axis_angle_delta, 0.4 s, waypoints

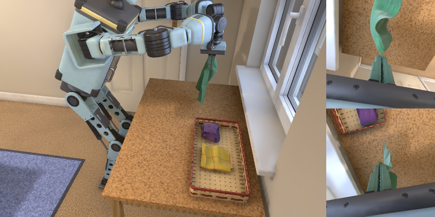R 597 -134 1042, 2 1 -100, -100 -2 -2, 2. L 596 78 1043, 1 0 -100, -100 -2 -1, 2. Base. Camera 527 -1273 1561, -11 82 -57, 99 15 2

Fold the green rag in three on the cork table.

right position: 0.0 -0.1 0.2; rotation: -0.54 0.77 -0.34 0.4; gripper: 0.4
left position: 0.1 0.0 0.1; rotation: 0.13 0.56 -0.82 0.1; gripper: 0.2
base: 0.0 0.0 0.0
